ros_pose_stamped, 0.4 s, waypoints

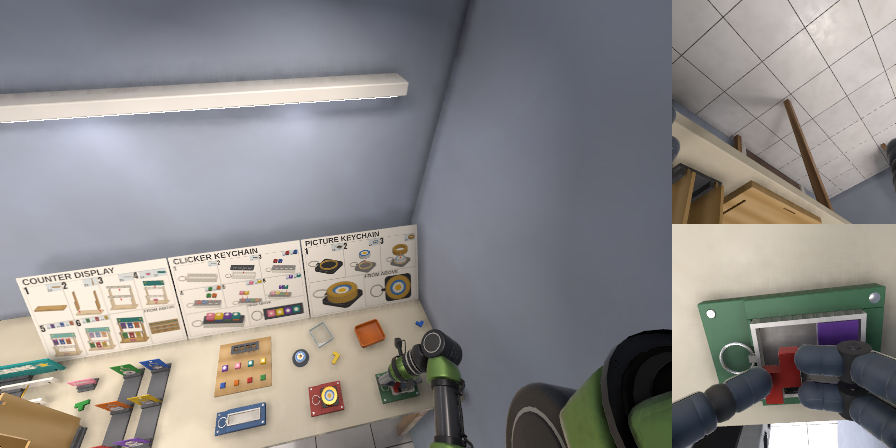R 327 -239 850, 0 4 -100, -1 -100 -4, 13, tips 0 -15 129, 12 14 131, -12 15 131. L 93 581 976, 1 34 -94, -74 63 22, 126, tips 0 75 145, 12 -74 147, -12 -74 147. Base. Camera 112 -14 1751, 71 -13 -69, -18 -98 0
right_pose: {position: {x: 0.3274, y: -0.2391, z: 0.8503}, orientation: {x: -1.000, y: 0.005, z: 0.002, w: 0.021}}
right_gripper: {position: 0.0129}
right_thumb: {thumb_x: 0.0000, thumb_y: -0.0153, thumb_z: 0.1291}
right_index: {index_x: 0.0115, index_y: 0.0145, index_z: 0.1309}
right_middle: {middle_x: -0.0115, middle_y: 0.0149, middle_z: 0.1310}
left_pose: {position: {x: 0.0926, y: 0.5811, z: 0.9764}, orientation: {x: -0.401, y: 0.900, z: 0.154, w: 0.073}}
left_gripper: {position: 0.1261}
left_thumb: {thumb_x: 0.0000, thumb_y: 0.0752, thumb_z: 0.1454}
left_index: {index_x: 0.0115, index_y: -0.0741, index_z: 0.1465}
left_middle: {middle_x: -0.0115, middle_y: -0.0741, middle_z: 0.1465}
base: {forward: 0.0000, left: 0.0000, turn_left: 0.000}

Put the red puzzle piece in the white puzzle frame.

right_pose: {position: {x: 0.3282, y: -0.2388, z: 0.8461}, orientation: {x: -1.000, y: 0.005, z: 0.002, w: 0.021}}
right_gripper: {position: 0.0000}
right_thumb: {thumb_x: 0.0000, thumb_y: -0.0125, thumb_z: 0.1278}
right_index: {index_x: 0.0115, index_y: 0.0130, index_z: 0.1294}
right_middle: {middle_x: -0.0115, middle_y: 0.0131, middle_z: 0.1295}
left_pose: {position: {x: 0.0927, y: 0.5811, z: 0.9764}, orientation: {x: -0.401, y: 0.900, z: 0.154, w: 0.073}}
